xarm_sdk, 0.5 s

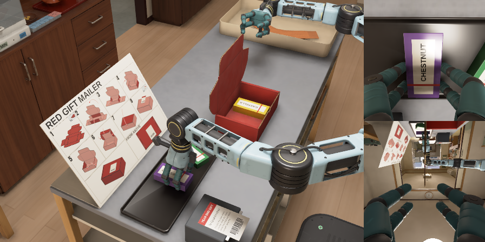R 588 -186 1105, 1 100 0, -100 1 0, 42, tips 18 -29 131, 19 29 131, -19 29 131, -19 -29 131. L 584 392 872, 9 0 -100, 0 -100 0, 50, tips 19 32 131, 19 -35 131, -19 -34 131, -19 32 131. Base. Camera 186 1087 1764, 37 -67 -64, -88 -47 -1
right.set_servo_cartesian([588.1, -186.4, 1105.4, 125.5, 89.8, -144.9])
right.set_gripper_position(319)
right.move_thumb(18.4, -28.9, 131.1)
right.move_index(18.6, 29.2, 130.9)
right.move_middle(-18.6, 29.1, 131.1)
right.move_ring(-18.6, -28.9, 130.8)
left.set_servo_cartesian([584.0, 391.9, 871.7, -180.0, -4.9, -0.1])
left.set_gripper_position(381)
left.move_thumb(18.8, 31.5, 130.9)
left.move_index(18.6, -34.8, 131.1)
left.move_middle(-18.6, -34.5, 131.0)
left.move_ring(-18.6, 32.0, 131.1)
base.move(0.0, 0.0, 0.0)

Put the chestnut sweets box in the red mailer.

right.set_servo_cartesian([588.0, -186.2, 1105.5, 127.7, 89.6, -142.7])
right.set_gripper_position(324)
right.move_index(18.6, 29.3, 130.9)
right.move_ring(-18.6, -29.1, 131.2)
left.set_servo_cartesian([562.2, 319.0, 949.1, -180.0, -4.9, -0.1])
left.set_gripper_position(267)
left.move_thumb(18.7, 16.0, 127.4)
left.move_index(18.6, -11.0, 125.5)
left.move_middle(-18.6, -9.8, 125.2)
left.move_ring(-18.6, 9.2, 125.1)
base.move(-0.1, 0.0, 0.0)
